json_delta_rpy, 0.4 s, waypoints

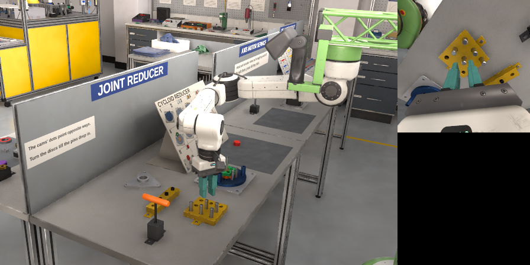R 661 332 929, -1 0 -100, 66 75 0, 22. Base. Camera 363 1418 1570, 27 -89 -36, -95 -31 4

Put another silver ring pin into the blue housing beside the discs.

{"arm": {"position": {"x": 0.9, "y": -0.6, "z": -25.7}, "rotation": {"roll": 0.1, "pitch": -0.5, "yaw": 0.0}, "grip": 0.00}, "base": {"forward": 0.1, "left": 0.0, "turn_left": 0.0}}
